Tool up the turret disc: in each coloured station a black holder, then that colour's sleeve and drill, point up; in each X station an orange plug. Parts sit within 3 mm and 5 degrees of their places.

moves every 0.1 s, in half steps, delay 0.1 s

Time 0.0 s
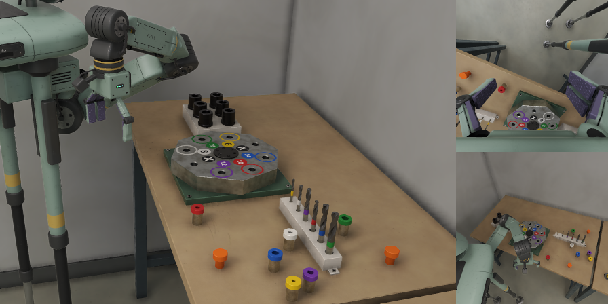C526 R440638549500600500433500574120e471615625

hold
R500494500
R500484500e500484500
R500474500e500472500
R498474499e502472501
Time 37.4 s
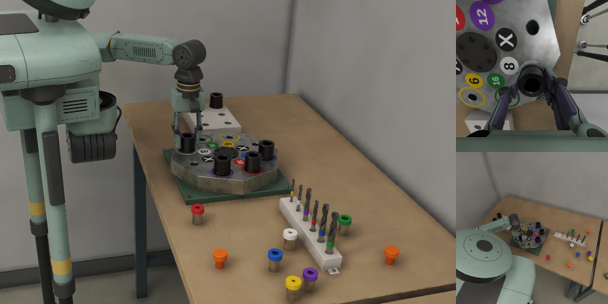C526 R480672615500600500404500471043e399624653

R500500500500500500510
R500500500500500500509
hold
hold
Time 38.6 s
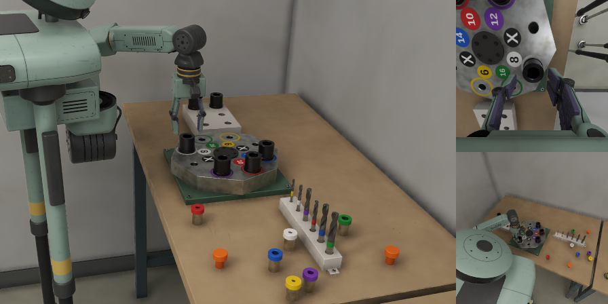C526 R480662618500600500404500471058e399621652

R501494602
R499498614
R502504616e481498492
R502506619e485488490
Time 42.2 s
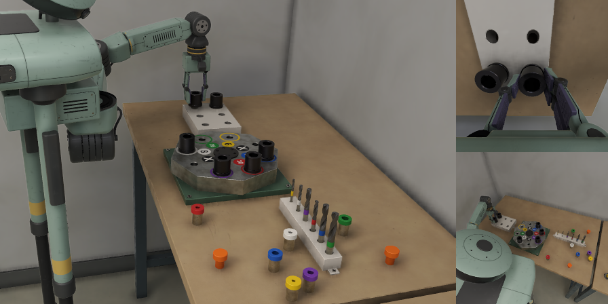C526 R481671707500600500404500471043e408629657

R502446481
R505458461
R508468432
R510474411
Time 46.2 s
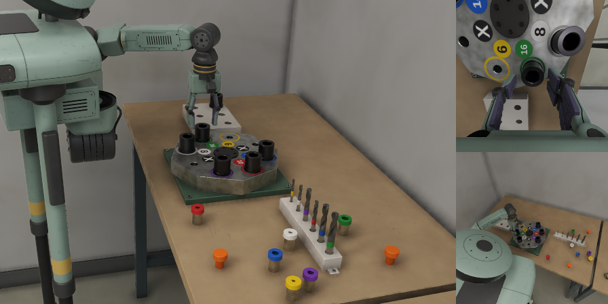C526 R490663635500600500404500471058e403621653

R512436588
R512460607
R513484615
R513500615
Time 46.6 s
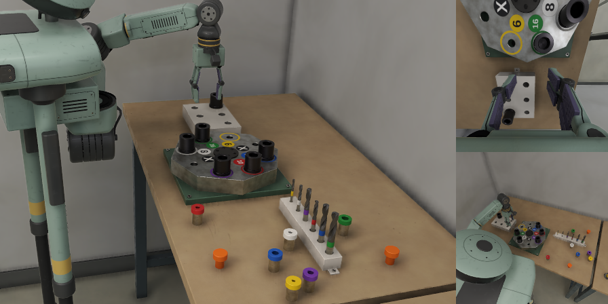C526 R492650657500600499404500471058e407619653

R512514617
R512524617
R513532615
R513536615
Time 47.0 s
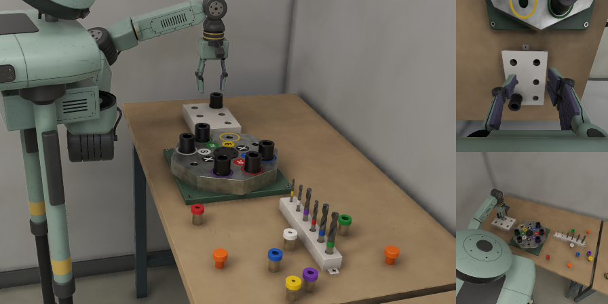C526 R495653677500600499404500471058e412622655

R514540618
R513540612
R512540604
R510536590
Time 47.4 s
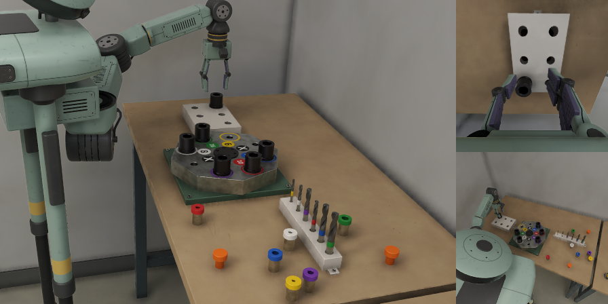C526 R498661700500600499404500471058e421627657

R508532565
R505528542
R501516521
hold
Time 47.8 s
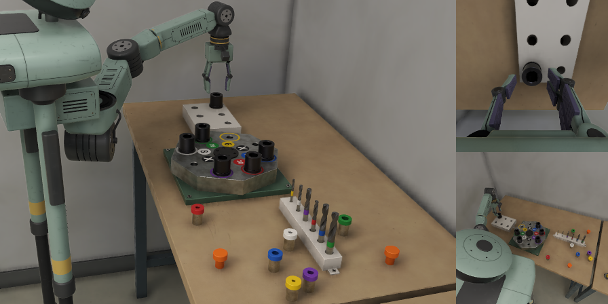C526 R499667712500600500404500471058e431630658

hold
hold
R500520500
R500540500
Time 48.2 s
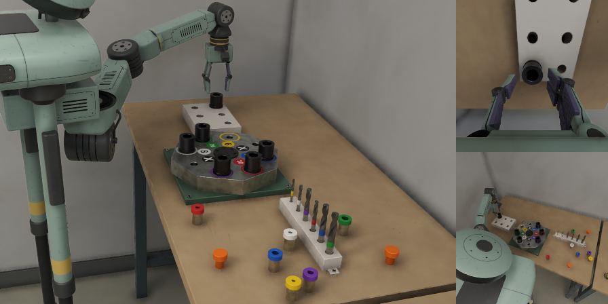C526 R499667713500600500404500470058e431630658

R500548500
R500542500500500500460
R500526500500500500460
R497514500500500500460
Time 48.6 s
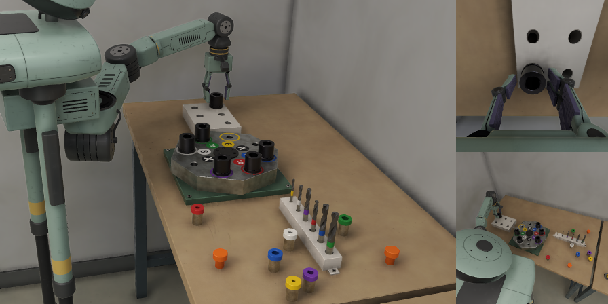C526 R499676713500600500404500470055e428635660

R500506500500500500460
R500502500500500500460
R500500500500500500490
R500500500500500500490
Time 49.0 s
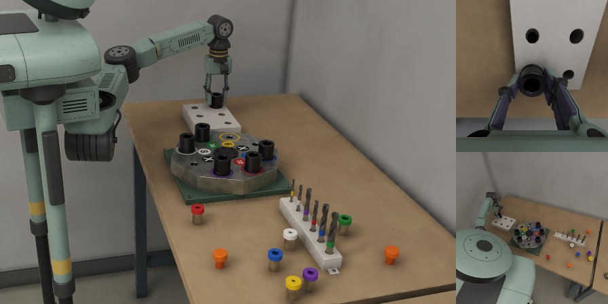C526 R499677713500600500404500470043e428635660

R500502500500500500490
hold
hold
hold
R500474500
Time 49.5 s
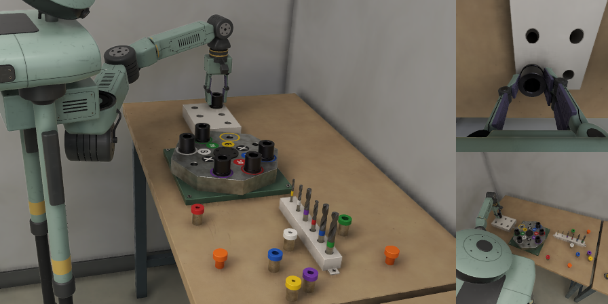C526 R499677713500600500404500470043e428635660

R500448500
R501432498500500500500
R501432496
R503444480
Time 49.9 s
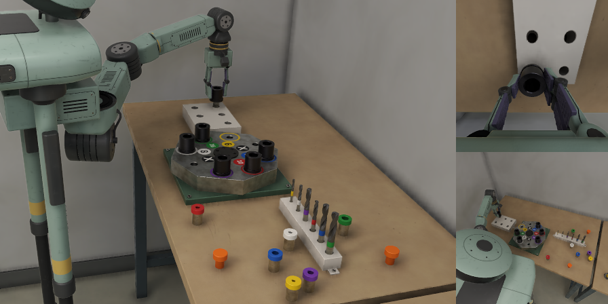C526 R499669713500600500404500470043e430631659

R505458461
R509470433
R514474414
R515480400
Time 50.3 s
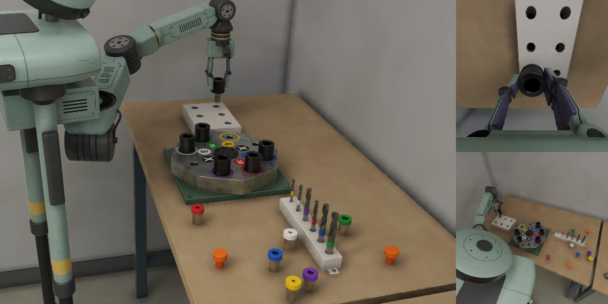C526 R500661705500600500405500470043e428627657

R517484391
R517490388
R518492387
R518496390e489486494
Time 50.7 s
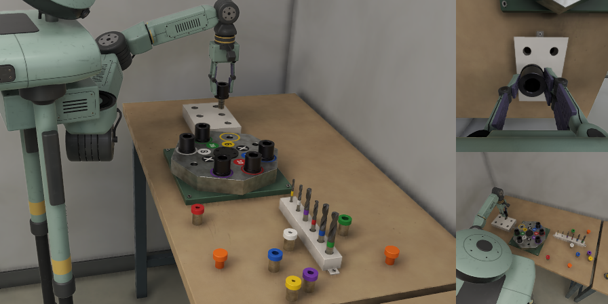C526 R504658681500600501404500470043e421624657

R518498390
R518500390
R518502390
R517504398
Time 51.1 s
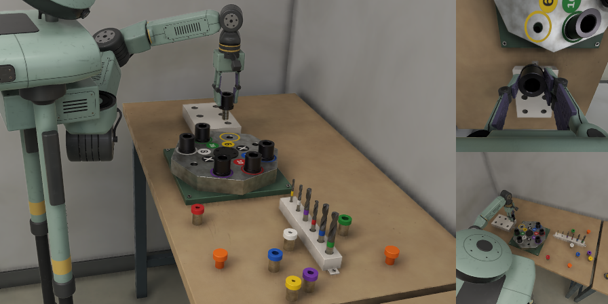C526 R508658658500600501404500470043e421621655

R513506416
R510508439
R505508461
R504504482
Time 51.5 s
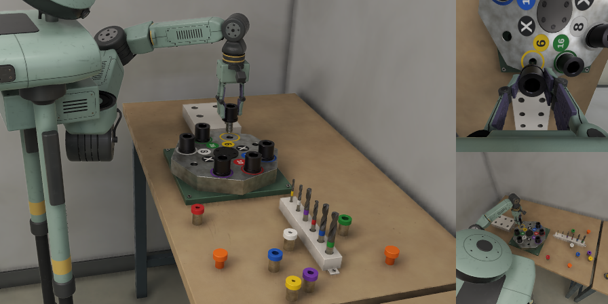C526 R510660642500600501404500470043e423620655

hold
hold
hold
R500500500
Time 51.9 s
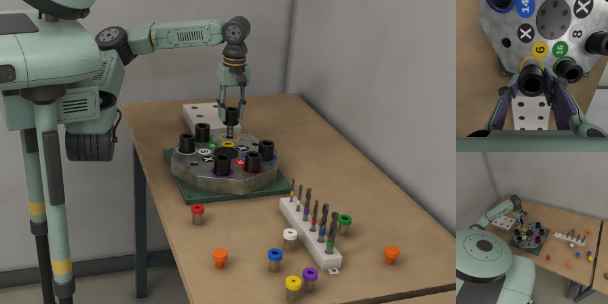C526 R510661641500600500404500470043e424621655

R501504498
R501510498
R498514499
R498524499
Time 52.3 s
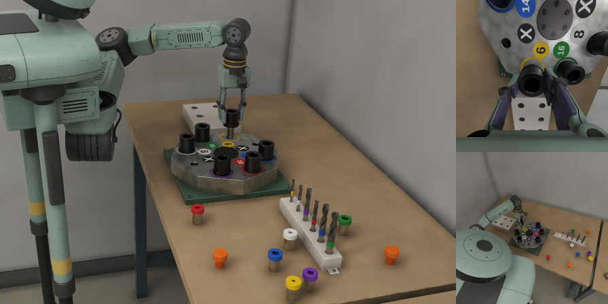C526 R511663641500600500404500470043e424621655

R500536500
R500542500
R500536500
R500522500
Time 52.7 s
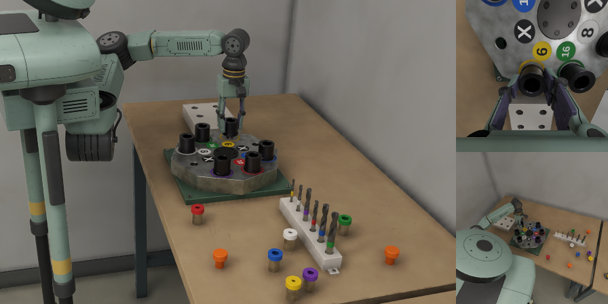C526 R510670641500600500404500470043e423624657

hold
hold
R500502500500500500510
R500502500500500500509
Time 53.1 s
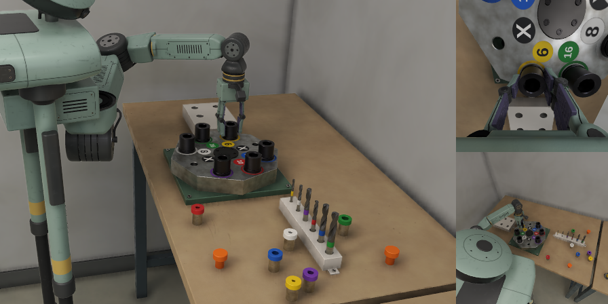C526 R510672641500600500404500470043e423626657

hold
hold
R500494500500500500505
R500464500
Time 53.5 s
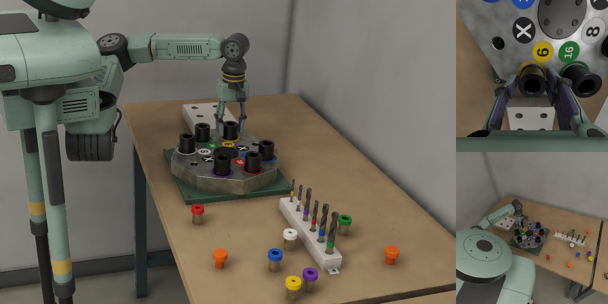C526 R510673641500600500404500470052e423626657

R501434496
R505426481
R511438460500500500493
R521454435
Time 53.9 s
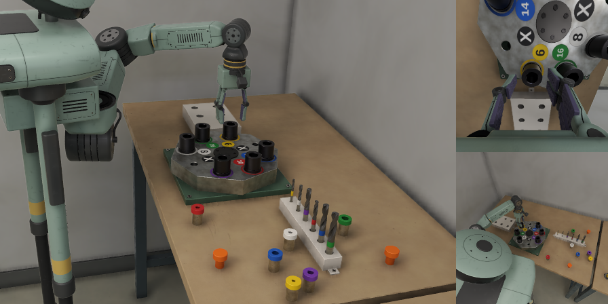C526 R511660638500600500404500470057e424621655

R527464414
R531476400e551462477
R532484392e563482481
R533492391e575502486
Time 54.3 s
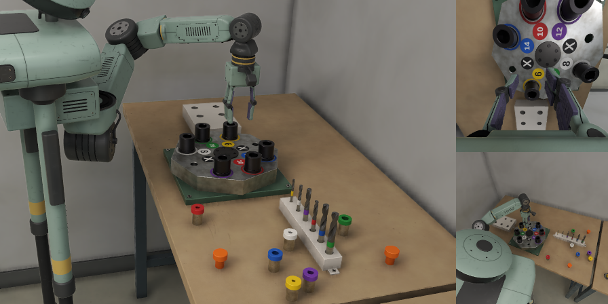C526 R517654620500600501405500470050e433614652

R533498394
R533502391
R531504390e585506473
R533506391e589514471
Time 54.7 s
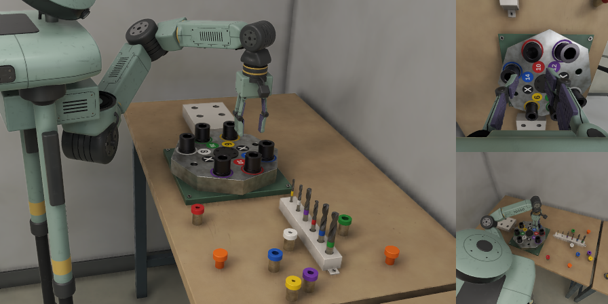C526 R523653598500600501405500470050e448612647

R533510394e585508463
R532514392e588514457
R533514391e587516451
R534518392
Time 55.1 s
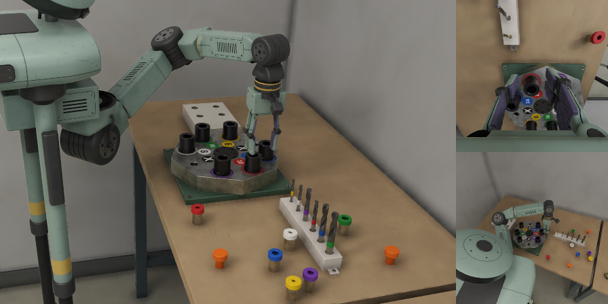C526 R530655575500600501405500470050e467614639

R534520389
R531522390
R533526391
R532532395e574534429
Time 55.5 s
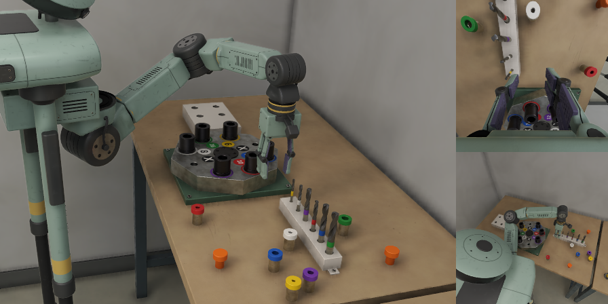C526 R537660552499600501405500470050e483614626

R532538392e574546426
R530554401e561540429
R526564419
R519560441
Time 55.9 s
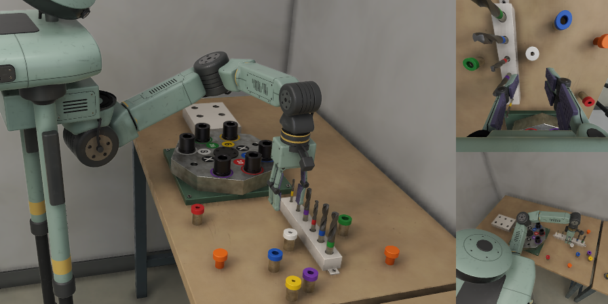C526 R543669531499600501405499470050e497621610

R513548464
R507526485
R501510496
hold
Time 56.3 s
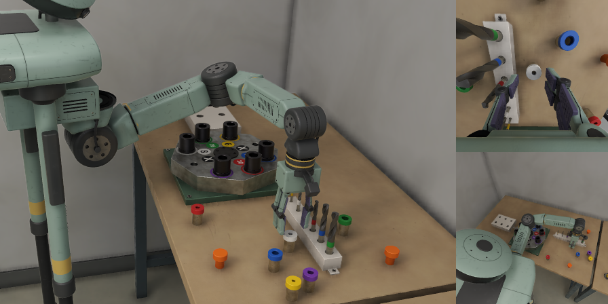C526 R546677524500600500405500470050e502625603

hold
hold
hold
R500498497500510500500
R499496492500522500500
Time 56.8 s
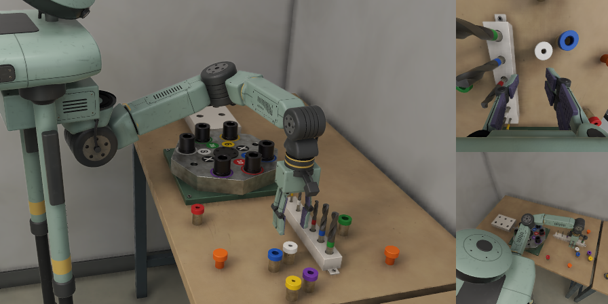C526 R545677524500600500404500471050e502625603

R498496486500532500500
R500496484500536500500
R498498483500536500500
R498498483500538500500
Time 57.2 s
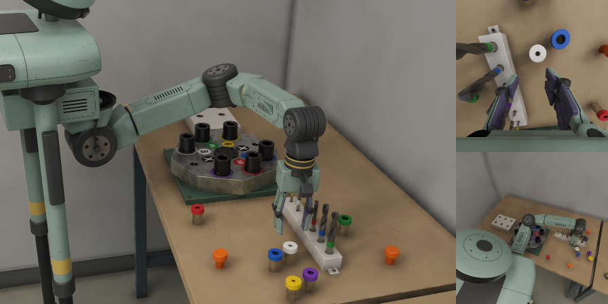C526 R545676522500600500400500493050e504627601

R498498483500538500500
R500496484500538500500
R500496484500536500500
R498498483500538500500
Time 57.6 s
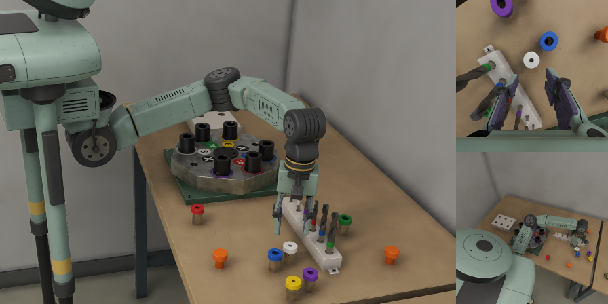C526 R545676518500600500402500521050e505628598

R498500483500538500500
R498500483500538500500
R500500484500536500500
R498500483500536500500
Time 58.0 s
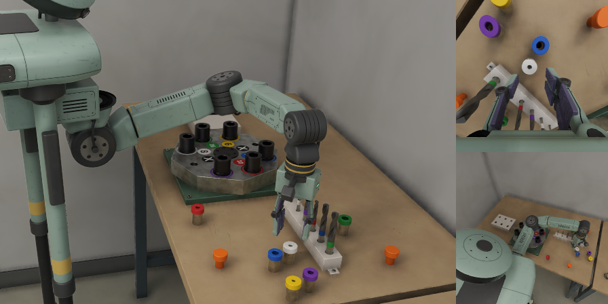C526 R545676515500600500410500543050e506629596

R497502485500534500500
R497504488500530500500
R499508492500522500500
R499508494500512500500
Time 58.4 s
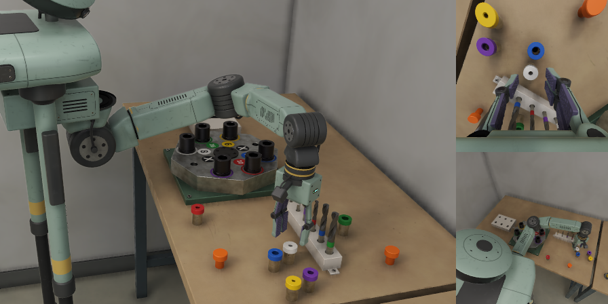C526 R544676512500600500423500564050e507630593

R500506497500506500500
hold
hold
hold
